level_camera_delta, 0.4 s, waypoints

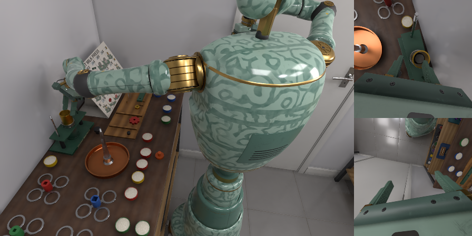R 344 491 1077, 0 100 0, -96 0 -28, 110. L -474 704 815, -25 92 -30, -78 -1 63, 50. Base. Camera 892, 3 67 74, 100 -4 0

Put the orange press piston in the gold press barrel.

R500500500 L593515476504484496496 B500500500
